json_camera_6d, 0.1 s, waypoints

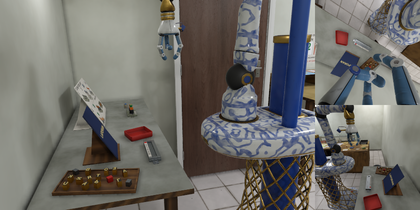R 51 -213 1047, 5 96 27, 20 26 -95, 36, tips 0 28 103, 22 12 147, -22 12 147. Base. Camera 523, -5 -96 -27
{"arm": {"position": [0.051, -0.213, 1.047], "rotation": [0.978, -0.105, 0.183, 0.204, 0.255, -0.945], "gripper": 0.036, "thumb": [0.000, 0.028, 0.103], "index": [0.022, 0.012, 0.147], "middle": [-0.022, 0.012, 0.147]}, "base": [0.000, 0.000, 0.000]}

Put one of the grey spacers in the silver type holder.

{"arm": {"position": [0.052, -0.214, 1.049], "rotation": [0.978, -0.104, 0.182, 0.204, 0.254, -0.945], "gripper": 0.035, "thumb": [0.000, 0.029, 0.102], "index": [0.022, 0.013, 0.147], "middle": [-0.022, 0.013, 0.147]}, "base": [0.034, 0.038, -0.002]}
